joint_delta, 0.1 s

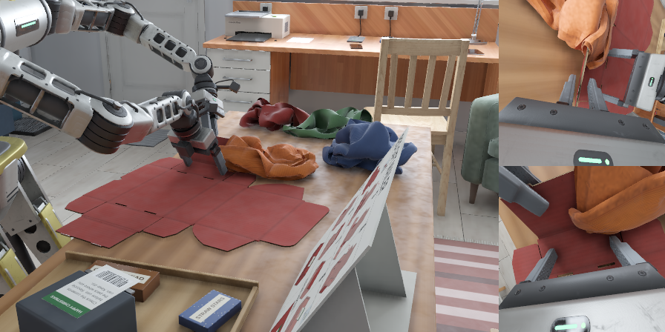R joints 56 -7 -84 68 46 -58 19, 440 194 18, 26 42 -87, 85 -52 0, 100. L joints 72 68 -99 89 126 -47 -23, 450 282 60, 16 -61 -78, -40 -76 51, 24. Torso joints 416. Base. Camera 579 -1168 534, -2 93 -35, 100 2 1

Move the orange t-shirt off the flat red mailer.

R493491494476499509494500 L540445475466436419565494 T499 B500500500
